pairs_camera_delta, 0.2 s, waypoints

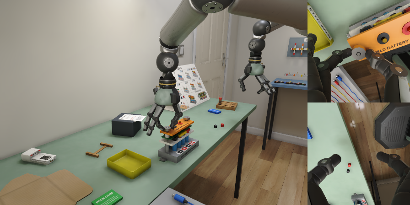R 513 -61 1127, 1 96 28, 65 20 -74, 62, tips 0 -41 138, 23 102 129, 0 39 140, -23 101 131. L 50 87 792, 2 96 27, 92 -12 38, 21, tips 0 20 145, 23 -78 145, 0 -19 147, -23 -82 144. Base. Camera 428, -1 -96 -27

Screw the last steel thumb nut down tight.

R: position x=+0 y=+0 z=+0 rotation rx=+0.2 ry=-0.2 rz=+0.8 grip=+1 thumb thumb_x=+0 thumb_y=+0 thumb_z=+0 index index_x=+0 index_y=+0 index_z=+0 middle middle_x=+0 middle_y=+1 middle_z=+0 ring ring_x=+0 ring_y=+2 ring_z=-2 | L: position x=+0 y=+0 z=+0 rotation rx=+0.0 ry=-0.6 rz=-0.3 grip=+3 thumb thumb_x=+0 thumb_y=+3 thumb_z=+0 index index_x=+0 index_y=+0 index_z=+0 middle middle_x=+0 middle_y=-1 middle_z=+0 ring ring_x=+0 ring_y=+0 ring_z=+0 | base forward=+0 left=+0 turn_left=+0.0
